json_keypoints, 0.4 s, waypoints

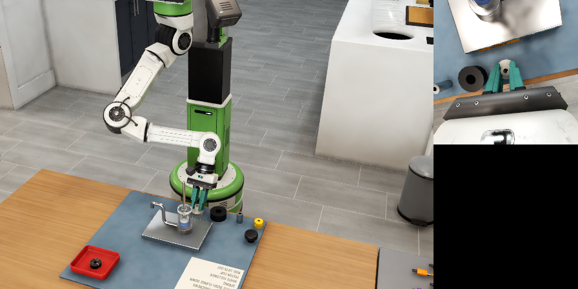R 691 232 35, 42 -3 -91, -9 -100 0, 19. Base. Camera 1951 704 1078, -82 -27 -51, -32 95 2
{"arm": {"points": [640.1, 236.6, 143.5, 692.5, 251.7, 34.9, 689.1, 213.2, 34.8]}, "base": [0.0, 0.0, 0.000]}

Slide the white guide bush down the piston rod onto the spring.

{"arm": {"points": [656.0, 237.6, 301.1, 707.6, 243.7, 192.5, 705.9, 223.4, 192.4]}}
